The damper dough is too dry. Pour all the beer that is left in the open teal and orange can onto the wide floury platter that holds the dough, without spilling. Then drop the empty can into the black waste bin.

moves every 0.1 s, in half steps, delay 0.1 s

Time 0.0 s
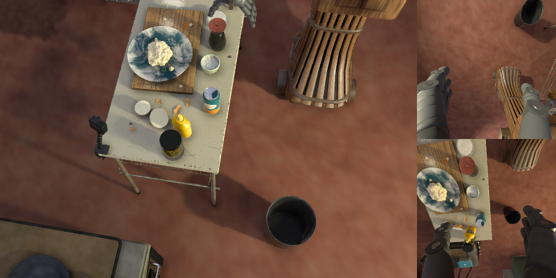C568 R515800486500600500599500483126t500425645i523574647m500574647r477574647e511750571 L719810440500600500401500517126t500576645i523426647m500426647r477426647e748724516

hold
R499502494498502498500
R496506481493504494500
R491514457487508487500
R487526433483512478500
R483538414478516472500
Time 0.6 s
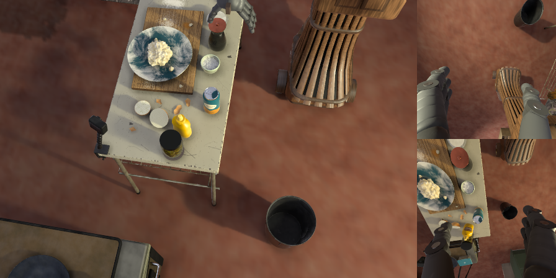C568 R514802479508599493597491479126t500425645i523574647m500574647r477574647e510751569 L719810440500600500401500517126t500576645i523426647m500426647r477426647e748724516

R483546404474518469500
R484552402473520467500
R483556404471522467500
R483558406470524469500
R484558408468526470500
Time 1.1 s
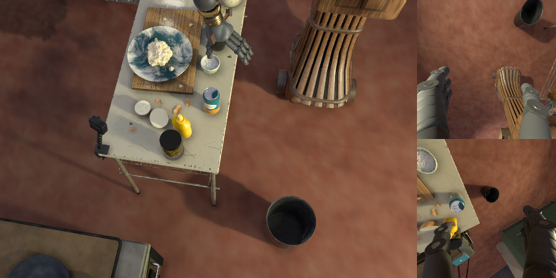C568 R510816453533589468584457468126t500425645i523574647m500574647r477574647e506754557 L719810440500600500401500517126t500576645i523426647m500426647r477426647e748724516

R486558409465530472500
R488558411464534471500
R487550423465536472500
R486540437470538477500
R487530450474538480500
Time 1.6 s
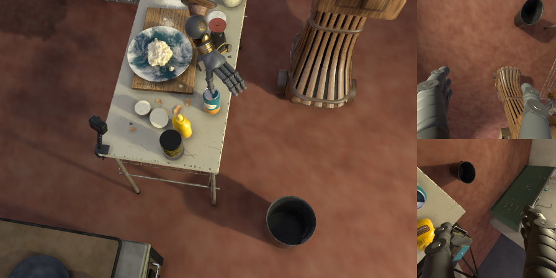C568 R507830429539564434558427464126t500425645i523574647m500574647r477574647e503762547 L719810440500600500401500517126t500576645i523426647m500426647r477426647e748724516

R488522464479536483500
R487516476487534487500
R488510481489532487500
R487510485491534488500
R481510496495542485500
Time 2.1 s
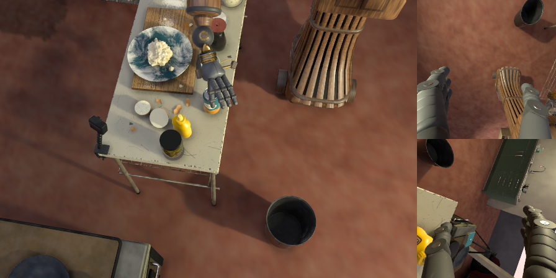C568 R503835420520548415532414459126t500425645i523574647m500574647r477574647e501768545 L719810440500600500401500517126t500576645i523426647m500426647r477426647e748724516

R475508502500546484500 L500498502
R478502507500534490500
R486500507501518494500
R494500507503510497500e497510512 Le500504500
R496504507505506497500
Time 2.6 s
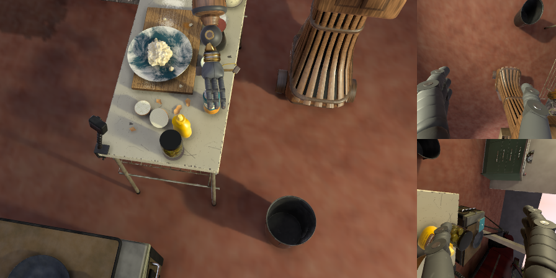C568 R497837421502548412512413453126t500425645i523574647m500574647r477574647e499771549 L719810440500600500401500517126t500576645i523426647m500426647r477426647e748723516

R498500508505506497500
R498496508505506495500
R497500505505506495500
R495500505503508497500
R495502505502508498500 L500500498
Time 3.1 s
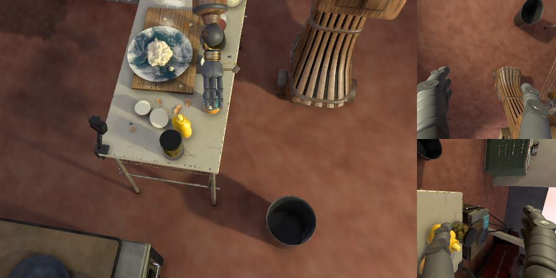C568 R496837422498551414506414449126t500425645i523574647m500574647r477574647e499772551 L719810440500600500401500517126t500576645i523426647m500426647r477426647e748724516

R495500505503508497500
R494500507503508497500
R494500507503508497500
R495500505503506497500
R489500512508510494500
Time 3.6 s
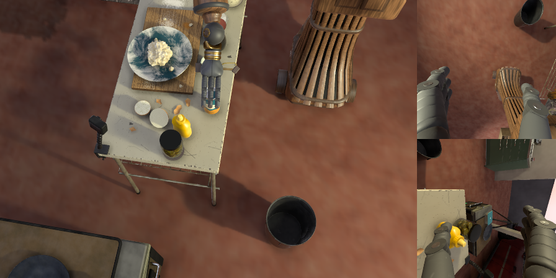C568 R495837424494553416500416446126t500425645i523574647m500574647r477574647e498773552 L719810440500600500401500517126t500576645i523426647m500426647r477426647e748724516

R480504526515518487500
R475506537521522482500
R469508546524524477500
R463512555528522465500
R459518564531518456500
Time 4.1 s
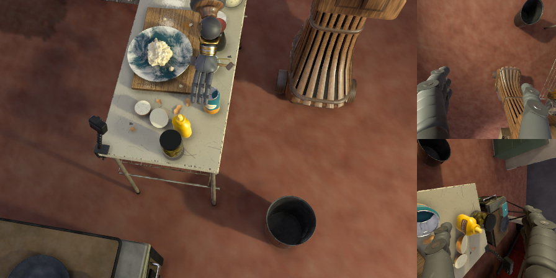C568 R488840432490569428477428435126t500425645i523574647m500574647r477574647e497780557 L719810440500600500401500517126t500576645i523426647m500426647r477426647e748724516

R459522571530512451500e491632522 Le500500500
R462532569525506446500e496560507 Le500500500
R464544566520504441500e498530500
R468550560515502442500 L503502497
R476564558508500440500
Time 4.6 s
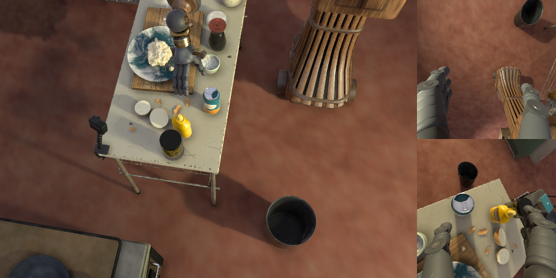C568 R477850453527580447443469424126t500425645i523574647m500574647r477574647e495806562 L720810440500600500401500517126t500576645i523426647m500426647r477426647e748724516

R483578558505500442500
R492586552502502447500
R504582538500504457500
R507560522500504471500
R508536510500504484500
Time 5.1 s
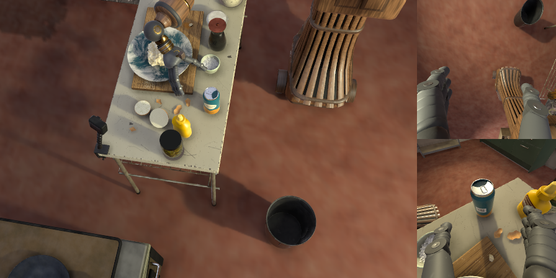C568 R476869464559562447434498425126t500425645i523574647m500574647r477574647e500826558 L719810440500600500401500517126t500576645i523426647m500426647r477426647e748724516

R505516503
hold
L500500500
hold
R502502498t500506500i500494500m500494500r500494500
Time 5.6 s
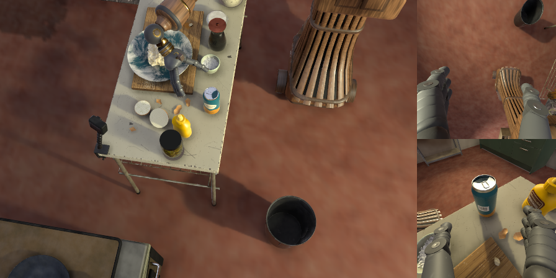C568 R477872464560560447433500425126t500425645i523574647m500574647r477574647e500828558 L719810440500600500401500517126t500576645i523426647m500426647r477426647e748724516

R509510490t500512500i500488500m500488500r500488500
R517520481
R528528469t500510499i500489499m500489499r500489499
R538532461t500507499i500489499m500489499r500489499
R542526458t500506500i500489500m500489500r500489500
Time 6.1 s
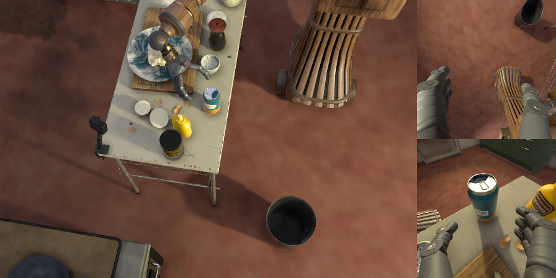C568 R483878458560560447434500425101t500438645i523557647m500557647r477557647e503835554 L720810440500600500401500517126t500576645i523426647m500426647r477426647e748724516

R542518458t500506500i500488500m500488500r500488500 L500500500
R540510462t500507500i500487500m500487500r500487500
R534504469t500508500i500488500m500488500r500488500
R523500479t500509500i500488500m500488500r500488500
R515500487t500510499i500488500m500488500r500488500 L500498500
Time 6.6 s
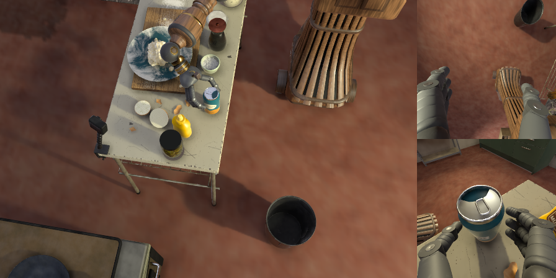C568 R492880449560560447433500425075t500447645i523540646m500540646r477540646e506841550 L719810440500600500401500517126t500576645i523426647m500426647r477426647e748724516

Rt500510500i500488500m500488500r500488500
R502500498t500511500i500489500m500489500r500489500
Rt500505500i500495500m500499500r500495500
Rt500498500i500495500m500501500r500501500
Rt500504499i500499499m500497499r500498499
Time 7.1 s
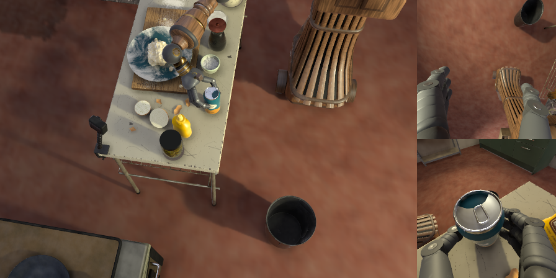C568 R493880448560560447433500425062t500453645i523529647m500533647r477531647e506841550 L719810440500600500401500517126t500576645i523426647m500426647r477426647e748724516

Rt500510499i500496499m500493499r500495499
Rt500516499i500495499m500492499r500492499
Ri500494499r500493499
Rt500515499i500493499m500492499r500493499
Rr500492499
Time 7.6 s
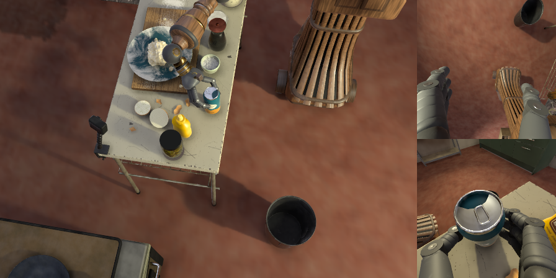C568 R493880448560560447433500425059t500455645i523529647m500532647r477530647e506841550 L719810440500600500401500517126t500576645i523426647m500426647r477426647e748724516

R497490503502498500500
R490478508
R476454517504498501500
R458434523507500506500
R438430529512500511500
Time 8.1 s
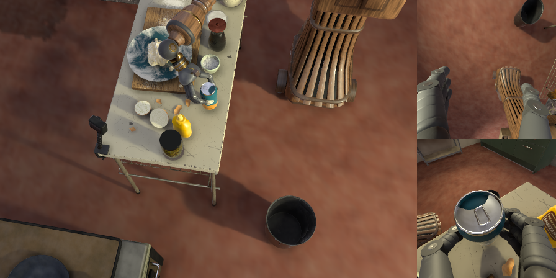C568 R488872451559563449434501425059t500455645i523529647m500532647r477529647e503836551 L719810440500600500401500517126t500576645i523426647m500426647r477426647e748724516

R421440539515500516500
R412450552515502516500
R412458562515506514500
R414464571516506512500
R417466577514506509500
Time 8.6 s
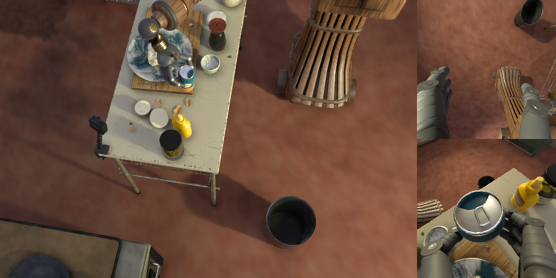C568 R464859465548577457432502427059t500455645i523529647m500532647r477529647e499824548 L719810440500600500401500517126t500576645i523426647m500426647r477426647e748724516

R420468580512508509500 L500500500
R423468583512508511500
R427470584511506513500
R427472584513508515500
R427478586514508520500
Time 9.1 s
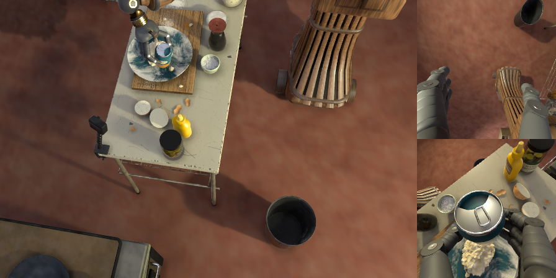C568 R443851488537585463426503433059t500455645i523529647m500532647r477529647e496814549 L719810440500600500401500517126t500576645i523426647m500426647r477426647e748724516

R429482586517508522500
R431494587521508525500
R433508585523508526500
R448532574524508520500
R469556556520506511500
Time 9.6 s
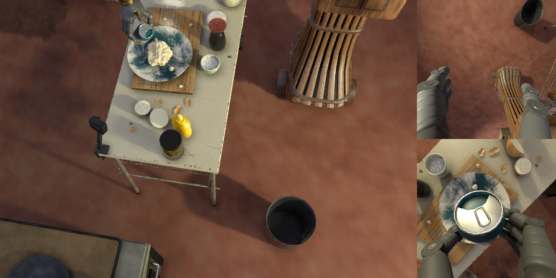C568 R425851509517595475422498438059t500455645i523529647m500532647r477529647e496808551 L719810440500600500401500517126t500576645i523426647m500426647r477426647e748724516

R488560532514504503500
R501546515507502497500 L500498502
R505524505
R503508503 L500500498
hold
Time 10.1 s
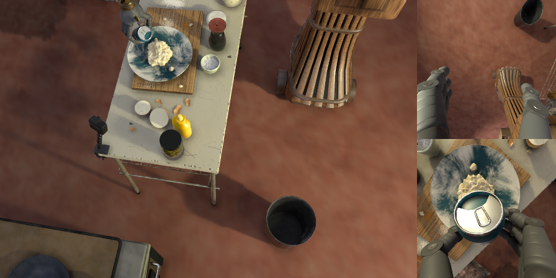C568 R423863515516597483420502440059t500455645i523529647m500532647r477529647e496811551 L719810440500600500401500517126t500576645i523426647m500426647r477426647e748723516

hold
hold
R500498500
R498498498502500500500 L500500500
R499498496507496504500
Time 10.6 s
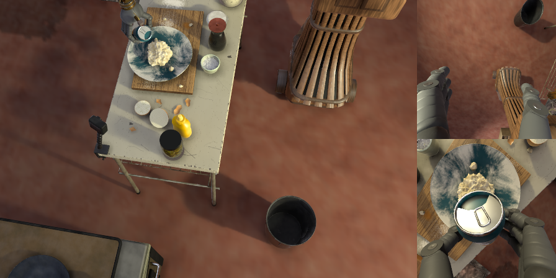C568 R423863515515597484420502440059t500455645i523529647m500532647r477529647e496811551 L719810440500600500401500517126t500576645i523426647m500426647r477426647e748724516

R497498495514492509500
R495504497525488518500
R493508496530486523500
R493512494529484525500
R495512493527484525500
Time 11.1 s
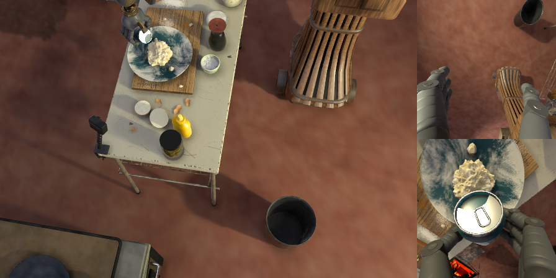C568 R421864514499600506427503432059t500455645i523529647m500532647r477529647e496814553 L719810440500600500401500517126t500576645i523426647m500426647r477426647e748724516

R497508493524488522500
R499502496519490517500
R498500498513492513500
R499502496511492513500
R500502490511492513500 L500500498
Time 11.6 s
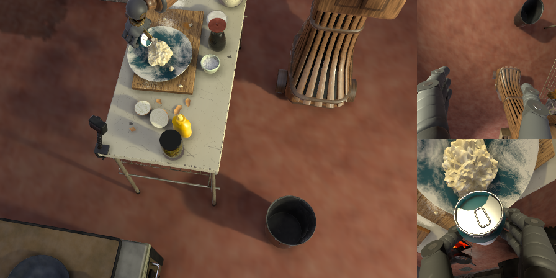C568 R420866514483596520432503426059t500455645i523529647m500532647r477529647e497816556 L719810440500600500401500517126t500576645i523426647m500426647r477426647e748724516

R501500488513492513500
R502500492513492513500
R501500494511494513500
R501500496511494513500
R503500497511492513500
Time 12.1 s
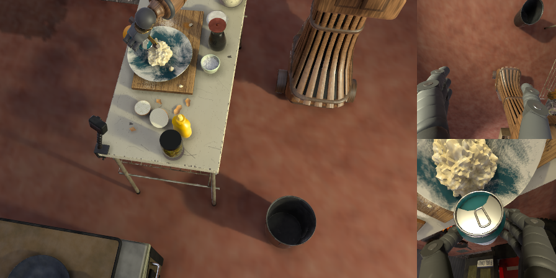C568 R420866511468590530438504422059t500455645i523529647m500532647r477529647e497818557 L719810440500600500401500517126t500576645i523426647m500426647r477426647e748724516

R502500498511492515500m500491498r500493498
R503498497511494515500
R503498495509494514500
R504498493509492512500
R503496497511492515500 L502498502
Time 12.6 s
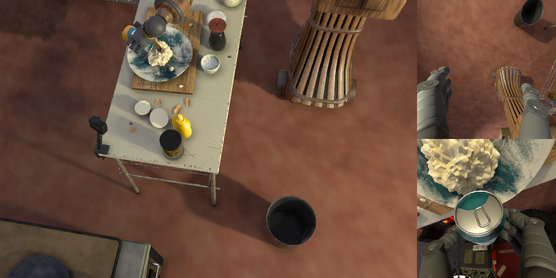C568 R421866510454581536443504418059t500455645i523529647m500531647r477529647e497819559 L719810440500600500401500516126t500576645i523426647m500426647r477426647e748724516

R505496495511494515500
R503496495509494514500
R503498495509492514500
R505496497509492514500
R507496495509494514500 L502500502
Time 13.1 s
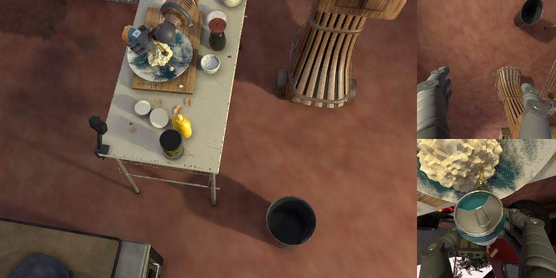C568 R421865509442571539448504415059t500455645i523529647m500531647r477529647e498819560 L719810440500600500401500517126t500576645i523426647m500426647r477426647e748723516

R506496493509494514500
R506496491511492517500
R508496492512490519500
R510494490512490521500
R512494491513488525500
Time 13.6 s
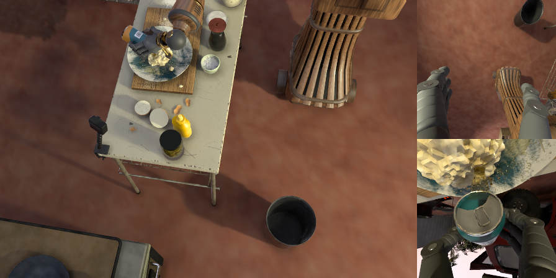C568 R423864506427555540455504411059t500455645i523529647m500531647r477529647e499824562 L719810440500600500401500517126t500576645i523426647m500426647r477426647e748724516

R512492491514488528500
R514492491512488527500 L500500498
R513494495510488527500 L500498502
R511494496508490520500
R508498494506494512500
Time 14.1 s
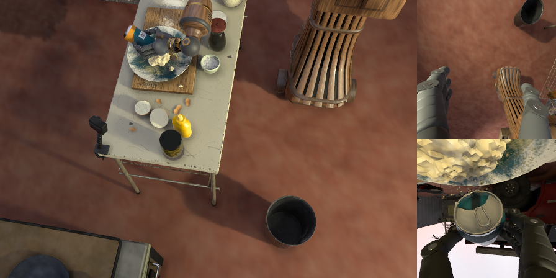C568 R426862505413533536463503407059t500455645i523529647m500531647r477529647e501828565 L719810440500600500401500517126t500576645i523426647m500426647r477426647e748724516

R504500493
R501500496
R500498500500500502500
hold
hold
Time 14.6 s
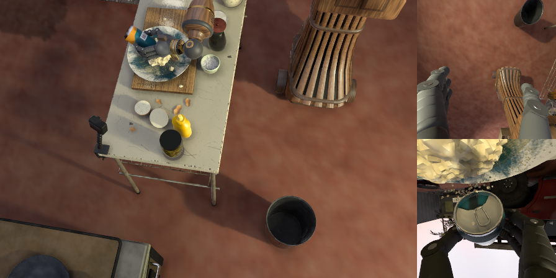C568 R427861504411529535465503407059t500455645i523529647m500531647r477529647e502831565 L719810440500600500401500517126t500576645i523426647m500426647r477426647e748724516

R499500504
hold
hold
hold
hold
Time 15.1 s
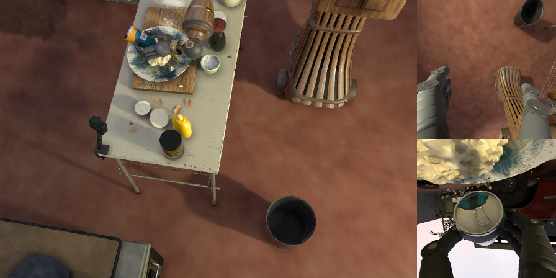C568 R427862503411529535465503406059t500455645i523529647m500531647r477529647e502831565 L719810440500600500401500517126t500576645i523426647m500426647r477426647e748724516

hold
R500498502 L500500500
R500500502 L498500498
hold
hold
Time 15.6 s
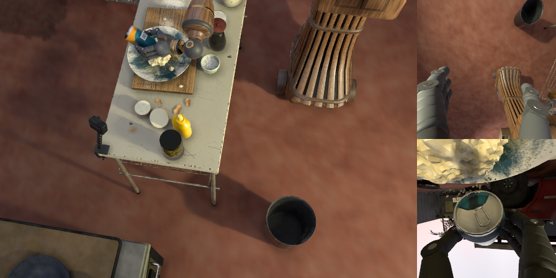C568 R427861504411529535464503407059t500455645i523529647m500531647r477529647e502830565 L719810440500600500401500517126t500576645i523426647m500426647r477426647e748723516

R500498502
R500498500
hold
R500500498
hold
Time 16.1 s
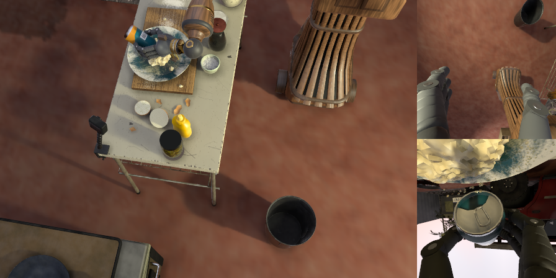C568 R427861504411529535464503407059t500455645i523529647m500531647r477529647e502830565 L719810440500600500401500517126t500576645i523426647m500426647r477426647e748724516

L500500500
hold
R501498504
R502498502 L500498502
R501498496 L500500500
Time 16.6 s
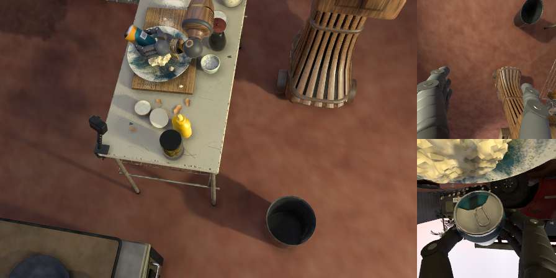C568 R427861505411529535464503407059t500455645i523529647m500531647r477529647e502830566 L719810440500600500401500517126t500576645i523426647m500426647r477426647e748724516

R501500494 L502500498
hold
R500498500
hold
R500500502
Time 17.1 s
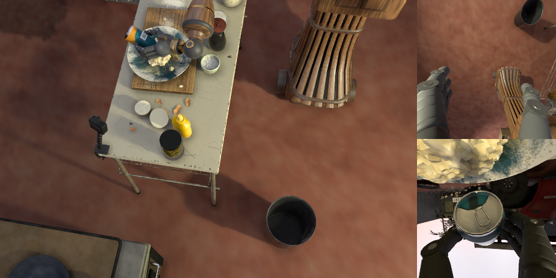C568 R427861504411529535464503407059t500455645i523529647m500531647r477529647e502831565 L720810440500600500401500517126t500576645i523426647m500426647r477426647e749724516

hold
hold
R501498504 L500498502
hold
L498500500
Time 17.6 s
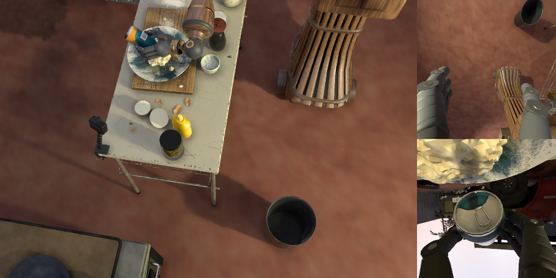C568 R427861504411529535465503407059t500455645i523529647m500531647r477529647e502831565 L720810440500600500401500517126t500576645i523426647m500426647r477426647e748723516

hold
L500500500
hold
hold
R500500500
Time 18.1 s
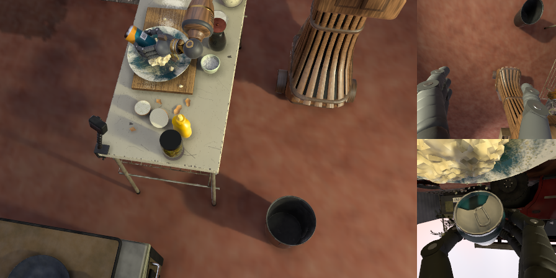C568 R427861504411529535464503407059t500455645i523529647m500531647r477529647e501830565 L719810440500600500401500517126t500576645i523426647m500426647r477426647e748723516

R500500498
hold
hold
L500498500
hold
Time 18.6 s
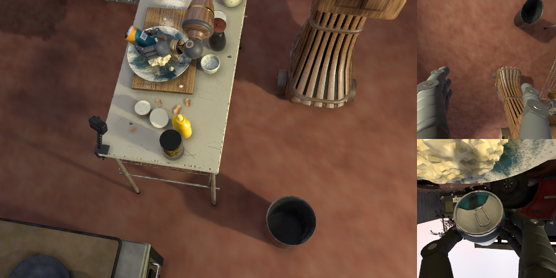C568 R427861504411529535464503407059t500455645i523529647m500531647r477529647e502831565 L719810440500600500401500517126t500576645i523426647m500426647r477426647e748724516

hold
hold
R501498504
R501498504
R500498498
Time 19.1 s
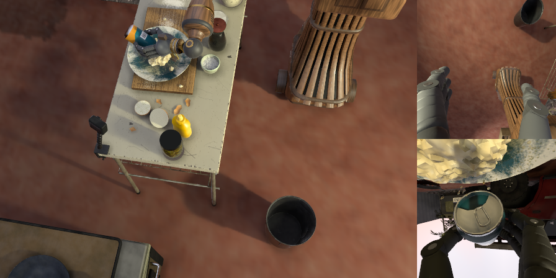C568 R427861505411529535464503407059t500455645i523529647m500531647r477529647e502830566 L719810440500600500401500517126t500576645i523426647m500426647r477426647e748724516

R499500494
hold
hold
R502498502
hold
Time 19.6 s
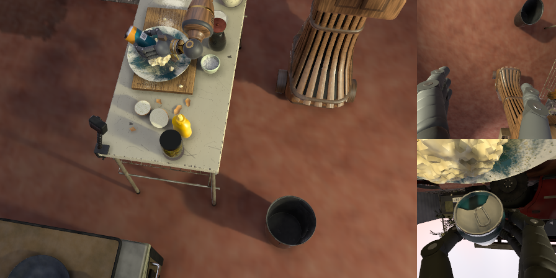C568 R427861504411529535464503407059t500455645i523529647m500531647r477529647e502831565 L719810440500600500401500517126t500576645i523426647m500426647r477426647e748724516

hold
R500500502
hold
hold
L500498502
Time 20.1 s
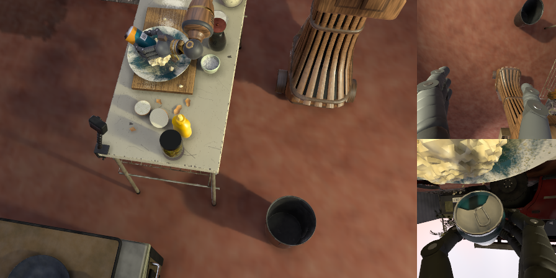C568 R427861503411529535465503406059t500455645i523529647m500531647r477529647e502831565 L719810440500600500401500517126t500576645i523426647m500426647r477426647e748724516

R500498502
R500500500 L500502498
R500500502 L500502500
hold
hold
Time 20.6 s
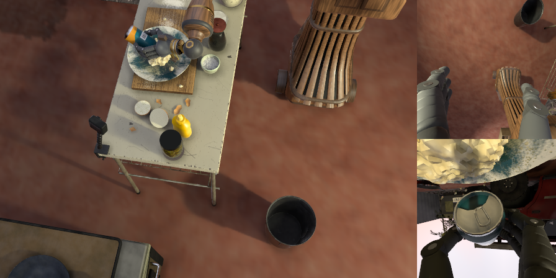C568 R427861504411529535464503407059t500455645i523529647m500531647r477529647e501830565 L719810440500600500401500517126t500576645i523426647m500426647r477426647e748723516

R500500500
hold
hold
R500500498 L500498500
hold
